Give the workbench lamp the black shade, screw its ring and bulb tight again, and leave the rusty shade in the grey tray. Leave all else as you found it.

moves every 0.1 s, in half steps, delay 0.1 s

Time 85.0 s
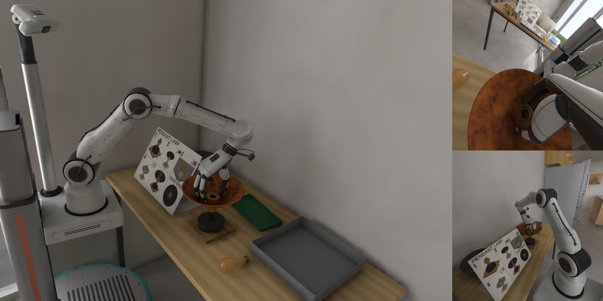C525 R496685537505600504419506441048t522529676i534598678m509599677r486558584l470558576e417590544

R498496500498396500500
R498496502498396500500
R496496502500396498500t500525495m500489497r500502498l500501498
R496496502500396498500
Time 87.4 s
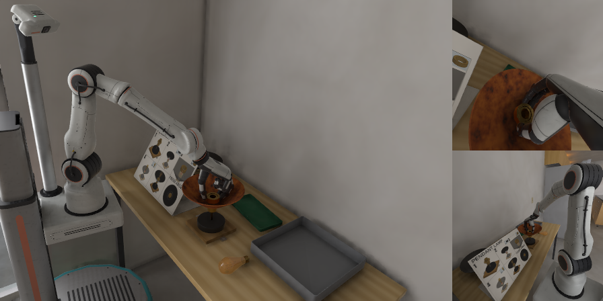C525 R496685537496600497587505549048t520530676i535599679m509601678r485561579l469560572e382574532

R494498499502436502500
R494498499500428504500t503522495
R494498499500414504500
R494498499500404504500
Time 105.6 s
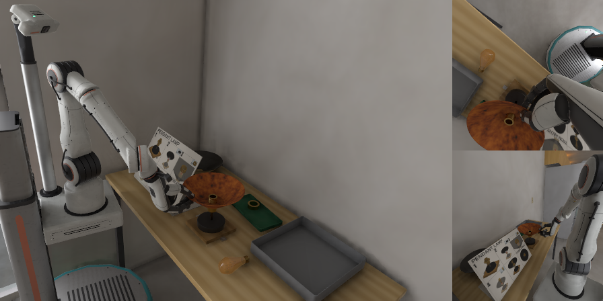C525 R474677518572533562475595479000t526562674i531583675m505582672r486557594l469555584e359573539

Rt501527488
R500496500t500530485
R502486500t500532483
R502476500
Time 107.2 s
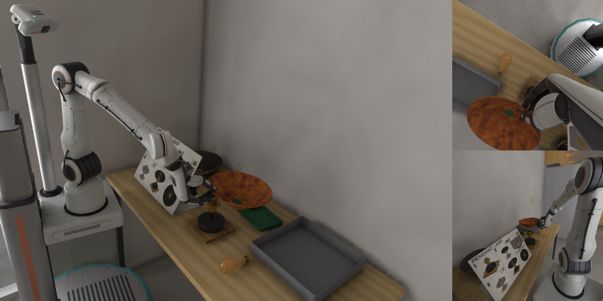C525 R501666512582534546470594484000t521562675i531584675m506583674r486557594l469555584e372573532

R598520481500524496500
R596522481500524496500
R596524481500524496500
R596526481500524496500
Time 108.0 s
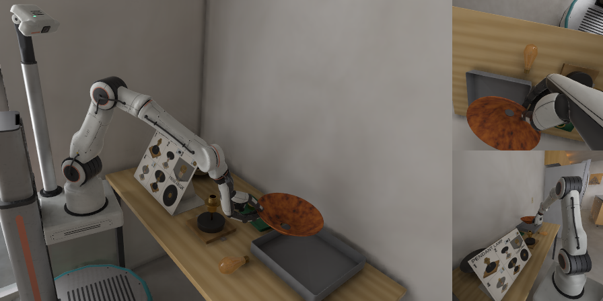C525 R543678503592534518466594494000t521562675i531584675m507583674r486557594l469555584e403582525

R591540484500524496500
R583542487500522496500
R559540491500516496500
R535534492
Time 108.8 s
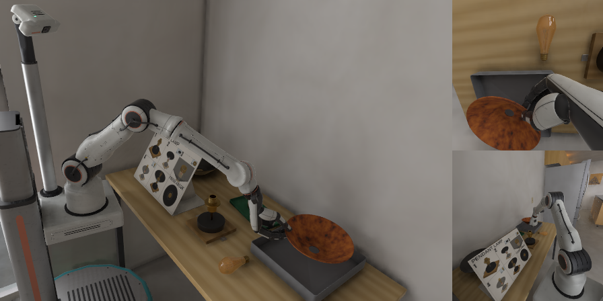C525 R568693498594534497466594502000t521562675i531584675m507583674r486557594l469555584e426599523

hold
R498496500500500496500
hold
R496496500500500496500
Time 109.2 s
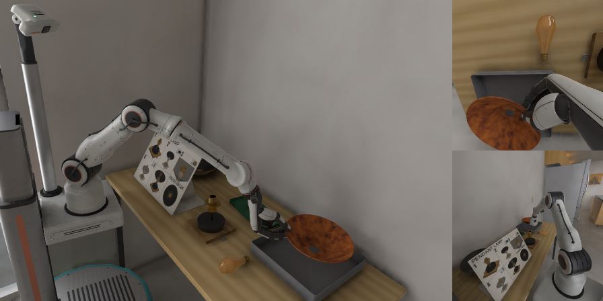C525 R568693498594533497467594501000t521562675i531584675m507583674r486557594l469555584e426599523

hold
hold
hold
hold
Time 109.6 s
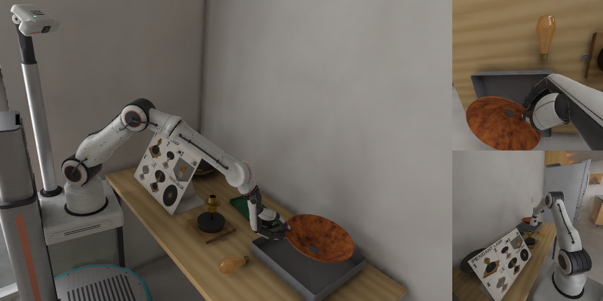C525 R568693498594533497467594501000t521562675i531584675m506583674r486557594l469555584e426598523

R498494500
R496492500
hold
hold
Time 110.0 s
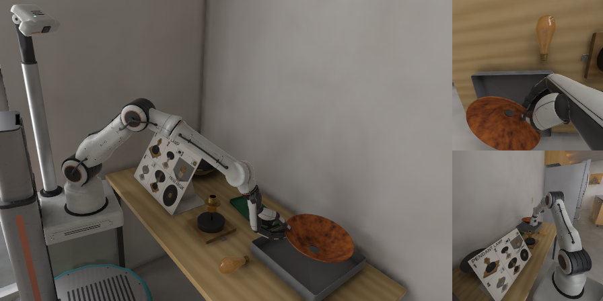C525 R568692498594533497467594501000t521562675i531584675m506583674r486557594l469555584e426598523

hold
R500506522
R503516540500500498500
R502524532499500508500
R501524510500500518500
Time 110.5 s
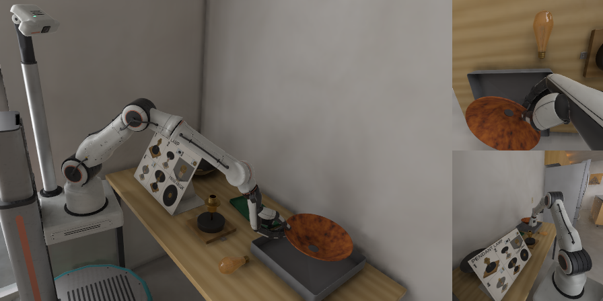C525 R568695503594534497466594501000t521562675i531584675m506583674r486557594l469555584e428600525

R502522500501500524500
R502524500501500524500
R502524500501500524500
R502526500500500522500
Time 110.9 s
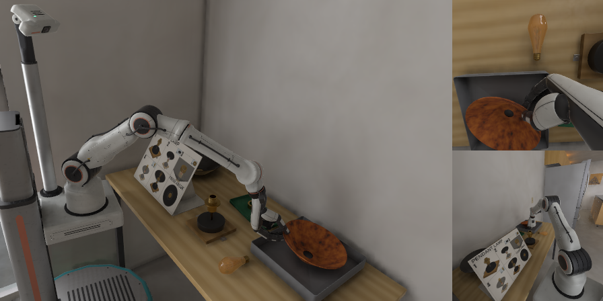C525 R569702503586552498448586502000t520563674i531584675m507583674r486557594l469555584e435609525

R502522500500502520500
R502518500500502516500
R500510500
hold
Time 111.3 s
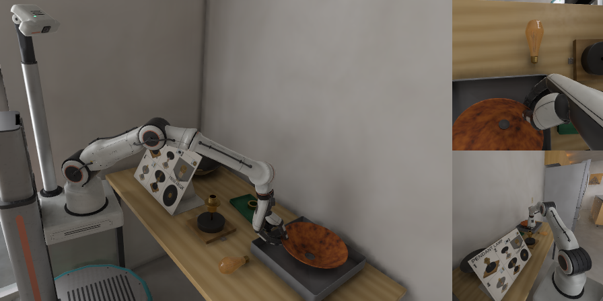C525 R569708503577564498436577502000t520565674i531584675m507582674r486557594l469555584e441618524

R498498500500500500500
hold
hold
hold
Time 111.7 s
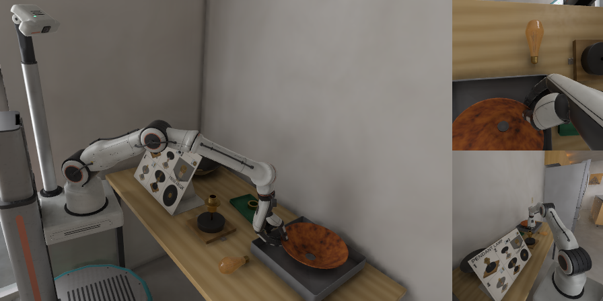C525 R569708503577564498436577502000t520565674i531584675m507582674r486557594l469555584e441618524

hold
R498496500500500502500t499503498i500495498m500495498
Rt500499500i500499500m500499500
Ri500501500m500501500
Rt500500499i500502500m500502500
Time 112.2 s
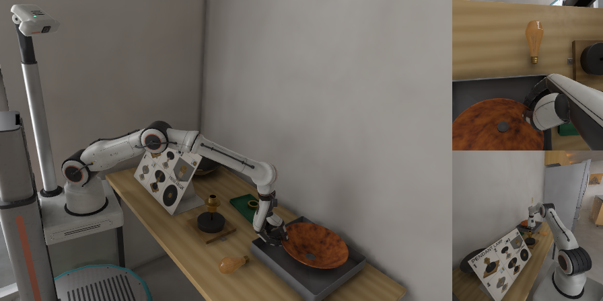C525 R569708503576565498435576502000t520563674i531584676m507583674r486557594l469555584e442619524

R498498500500498498500t500499500i500503500m500503500
Rt500498500i500503500m500503500
Rt500497500i500504500m500504500
R496494500
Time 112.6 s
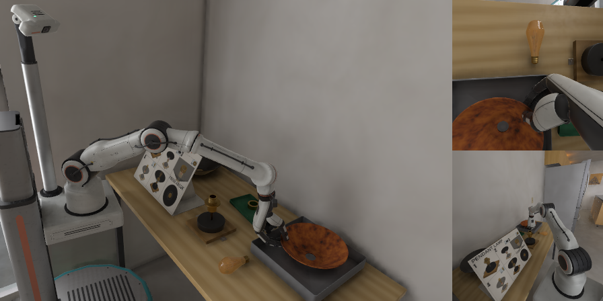C525 R569708503577564498436577502005t520561674i531589676m507587674r486557594l469555584e441618524

R484484502
R472472503t500490501i501502501m501502501
R468464504t501486503i502503502m502502503
R471464509500498502500t501487503i502502502
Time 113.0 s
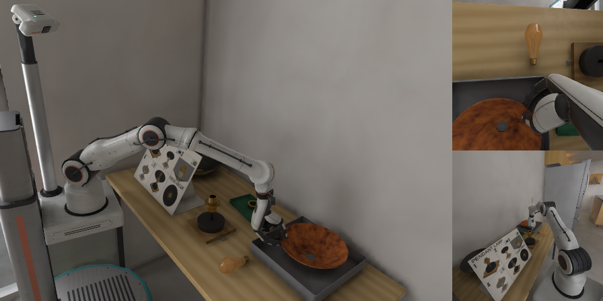C525 R565704503577564498436577502015t520555674i531592676m507590675r486557594l469555584e437612525

R484466532500490500500t501492502i501500501m501500502
R495466559500484498500i501498501m501499501
R498472575500476498500t500498500i501497500
R495480579500468498500
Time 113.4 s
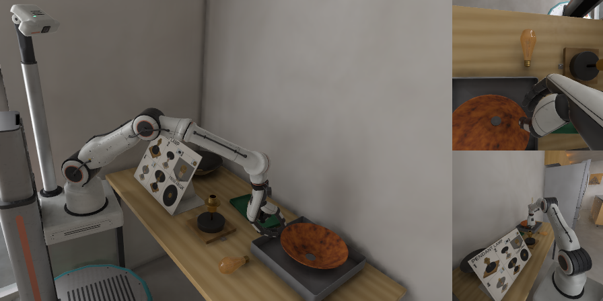C525 R563697513578563505437578496026t521544677i533592678m509590678r486557594l469555584e434606528

R492484575502464496500
R490486574504462496500
R488488572502464496500
R486490576502464496500
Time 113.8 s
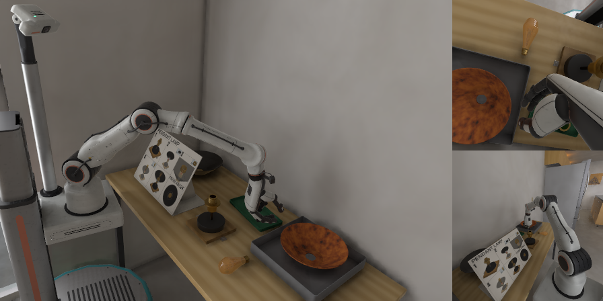C525 R562695528576561524442579482025t521543677i534590678m509590678r486557594l469555584e431603531

R482492576504462496500
R481492577504462496500
R477494577504464496500
R477494577504464496500
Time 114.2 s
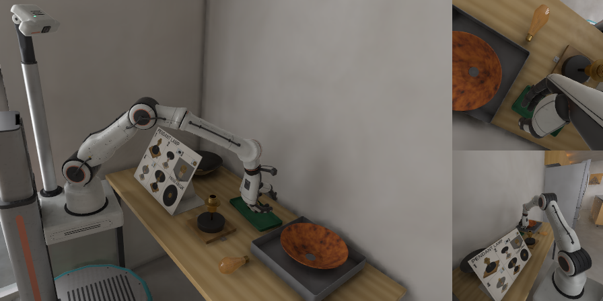C525 R558693546568558545451581468025t521543677i534590678m509590678r486557594l469555584e429600534

R475496577504462498500
R470498576504462498500
R468496576506464497500
R466496576506464497500
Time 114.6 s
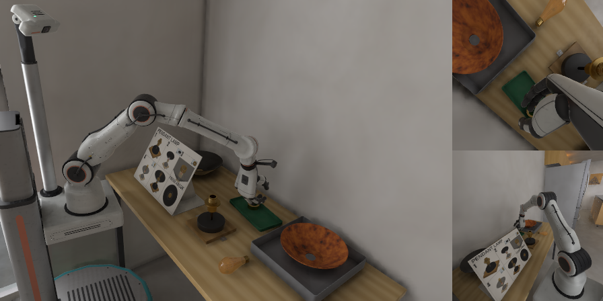C525 R551693566552555565466583457025t521543677i534590678m509590678r486557594l469555584e426598539

R464498576506464497500
R464500575506464497500
R462500571504464498500
R460502571504464500500
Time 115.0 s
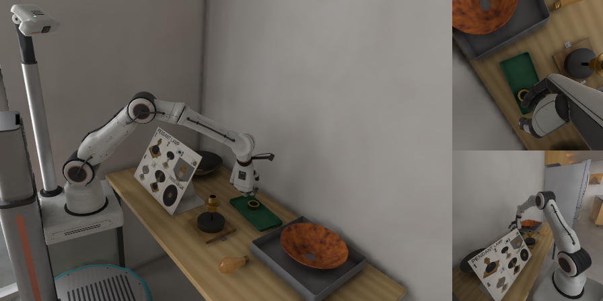C525 R542692584534552579480586452025t521543677i534590678m509590678r486557594l469555584e425597542

R458502569506464499500
R456504569506462499500
R453506566506464499500
R451506566506464499500
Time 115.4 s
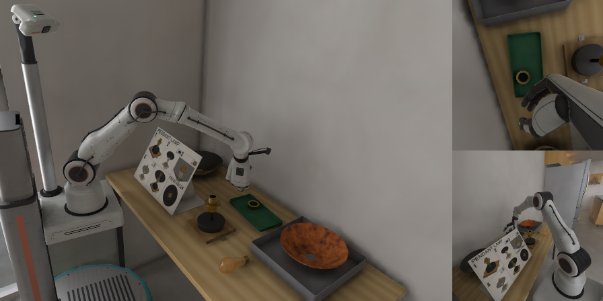C525 R532693600511549587494587452025t521543677i534590678m509590678r486557594l469555584e426598546

R449506562506464499500
R448506560506464501500
R448510556504464502500
R448510554504462502500
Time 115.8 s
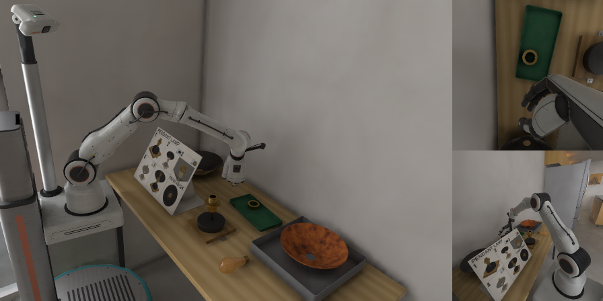C525 R520695614487546588507589455025t521543677i534590678m509590678r486557594l469555584e427600550

R444510553506462501500
R441514549506464501500
R435520546504468502500
R428522542504472502500
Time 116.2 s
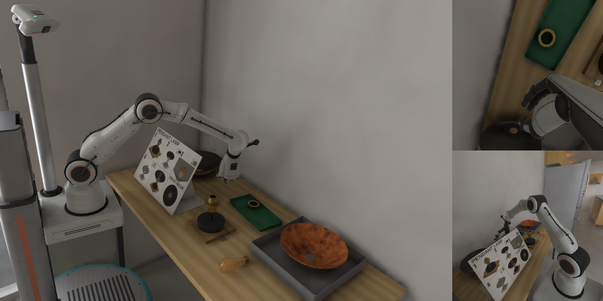C525 R506698625462543582518591461025t521543677i534590678m509590678r486557594l469555584e427602555

R437522531504480502500
R456520517502490502500
R477512507
hold
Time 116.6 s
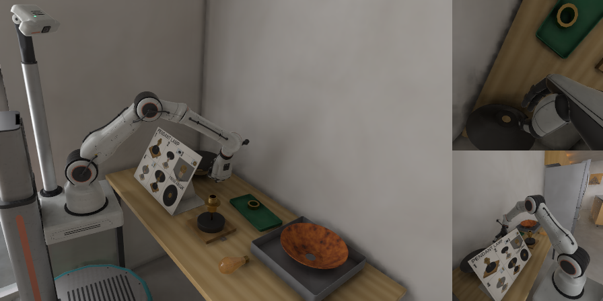C525 R493703631452540578521591466025t521543677i534590678m509590678r486557594l469555584e426601558

hold
hold
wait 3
R500500498
hold
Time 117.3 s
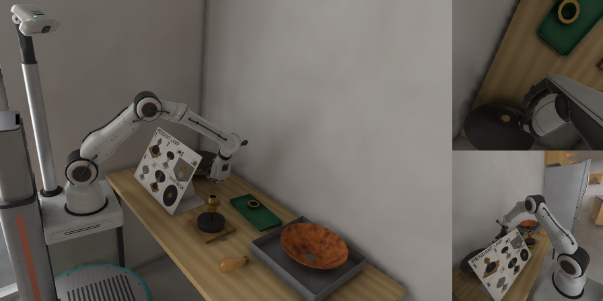C525 R493704631452540578521591465025t521543677i534590678m509590678r486557594l469555584e426601558

hold
hold
R501510510
R502520522
R497522525
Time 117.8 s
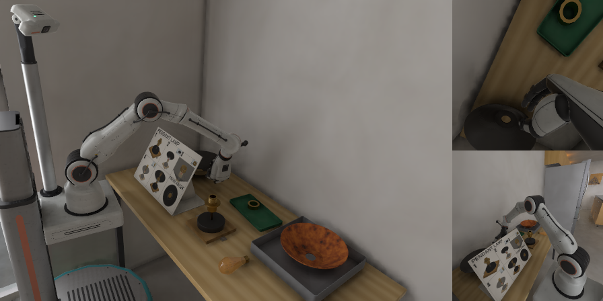C525 R494706633452540578521591465025t521543677i534590678m509590678r486557594l469555584e427603559

R492516521
R488516517
R488516517
R490516515
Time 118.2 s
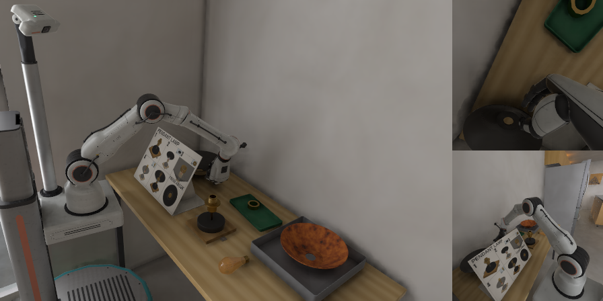C525 R492710637452540578521591466025t521543677i534590678m509590678r486557594l469555584e428605562

R490514515
R491508509
hold
hold
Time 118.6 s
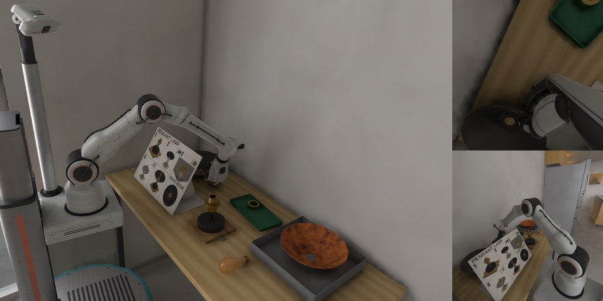C525 R491713640452540578521591466025t521543677i534590678m509590678r486557594l469555584e427605563

hold
Rt501510500i496494500m497493501
Rt503520497i496487496m497487494
Rt503521496i497487496m498487494
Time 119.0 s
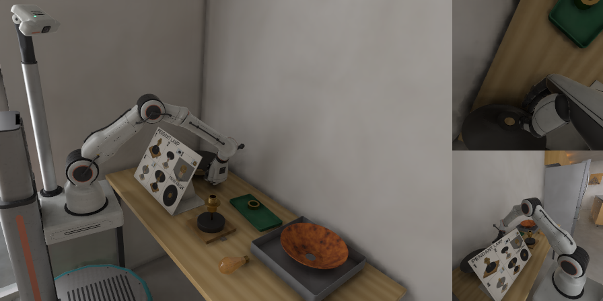C525 R491713640452540578521591465009t522553676i531584677m507583677r486557594l469555584e427605563

Rt503517495i499487495m500487493
R500500498t504524491i499487494m500488493
Rt504528488m500488493
Rt504529488i499489495
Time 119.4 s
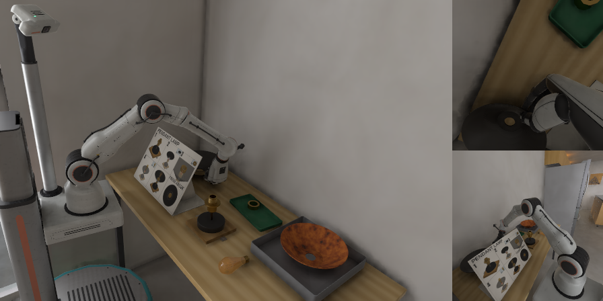C525 R491713640452541578521591465000t523558676i530578674m506577673r486557594l469555584e427605563

Rm501490494
hold
Rt503527488i499488495
hold
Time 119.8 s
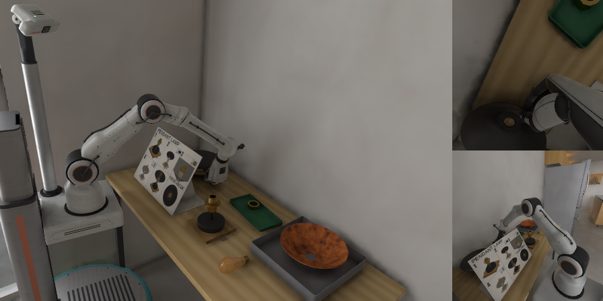C525 R491713639452541578521591465000t523559675i530578674m506577673r486557594l469555584e427605563

hold
R498486498504500502500
R500472498506500501500
R500466498508502501500
R500466498508502503500
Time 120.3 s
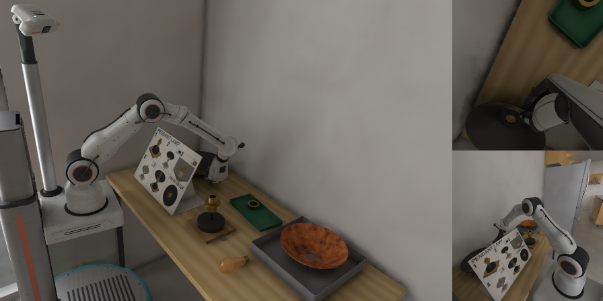C525 R491709639452539579521592468000t524558676i530578674m506578672r486557594l469555584e427604562

R498468498510502503500
R500470498510500503500
R500480498506500503500
R500490498
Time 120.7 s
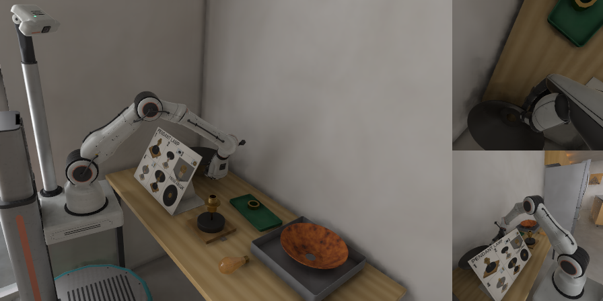C525 R491703639452534581519594472000t524558676i530579674m506577672r486557594l469555584e426602560

hold
hold
R500468498504500502500
R500436496
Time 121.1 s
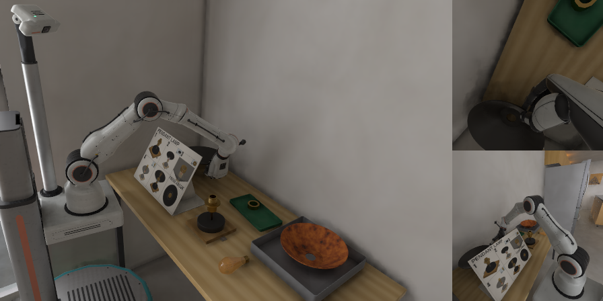C525 R491703639452533581519594472000t524558676i530579674m506578672r486557594l469555584e426602560

R497408492
R497400490502502502500
R496392486
R496390480502502502500
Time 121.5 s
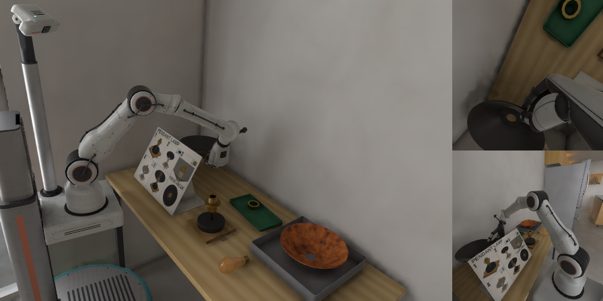C525 R491680637454533582519594473000t524558676i530579674m506578672r486557594l469555584e418594556

R495390474504504502500
R494392468504504502500
R494392460504506502500
R491394455504508502500
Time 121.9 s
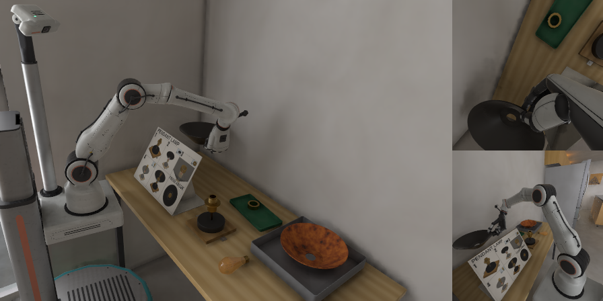C525 R490657631458533585518594472000t524558676i530579674m506578672r486557594l469555584e409586551

R488400449504508502500
R489406443502510500500
R489412435502512500500
R487414425504512502500
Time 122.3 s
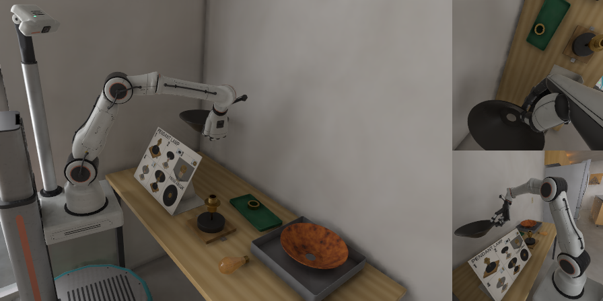C525 R488637619467533588516594470000t524558676i530579674m506578672r486557594l469555584e399580544

R485420417504514502500
R484430415504516502500
R481436407504518502500
R483446401502518500500
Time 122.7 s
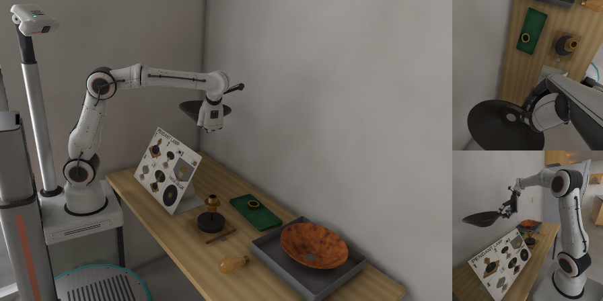C525 R486622603477532592513595470000t524558676i530579674m506577672r486557594l469555584e391577539

R482456397502520500500
R480464394502522502500
R478476392502524502500
R478486392502524500500
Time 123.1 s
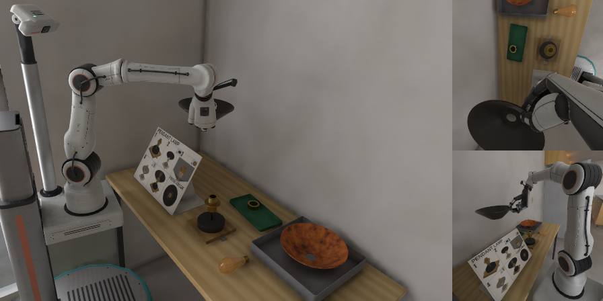C525 R483614581494532594508595468000t524558676i530579674m506578672r486557594l469555584e379574535

R477498390502526500500
R480508392502528500500
R478520394502532500500
R478530398500532500500
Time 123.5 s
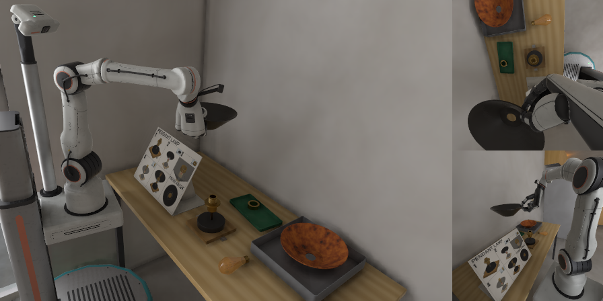C525 R480615554517531593501595468000t524558676i530579674m506577672r486557594l469555584e365573535

R477542402500534500500
R479552408500536500500
R481562420500538500500
R482570430500538500500
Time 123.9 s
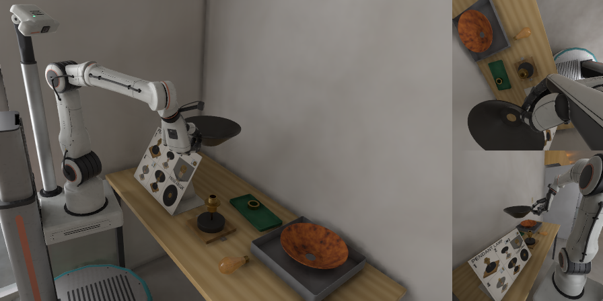C525 R477624536539531587494595469000t524558676i530579674m506578672r486557594l469555584e358573538

R481578440500538500500
R484588445500538500500
R487594457498534500500
R488600467498528500500
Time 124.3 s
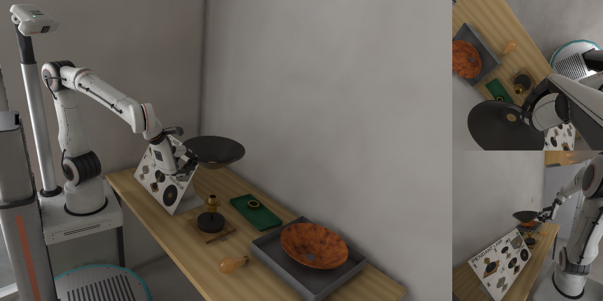C525 R475644521563531572486595472000t524558676i530579674m506578672r486557594l469555584e351574544

R492594479500520500500
R495584489500512500500
R497566494
R498548498500504502500
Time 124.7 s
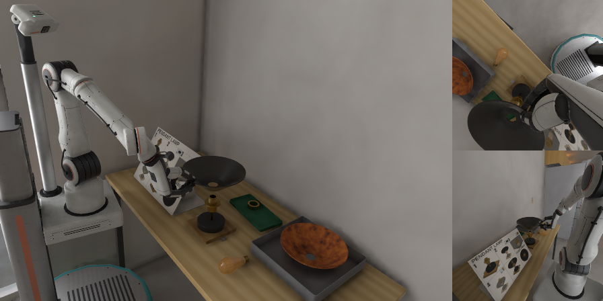C525 R474662518569531565483595473000t524558676i530579674m506578672r486557594l469555584e353574543

R498536500
R498528500500502500500
R498514500
R498504500
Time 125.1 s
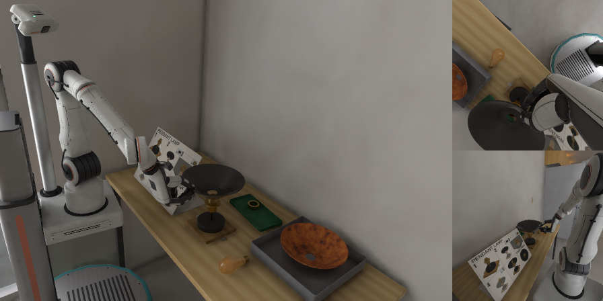C525 R474669518569532565482595473000t524558676i530579674m506578672r486557594l469555584e355574542

hold
R500498500
hold
hold
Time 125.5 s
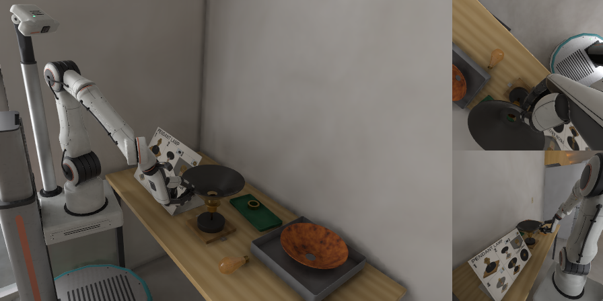C525 R474669517570532564482594473000t524558676i530579674m506577672r486557594l469555584e355574542

R500498500502500496500
hold
R500500500
R502504498
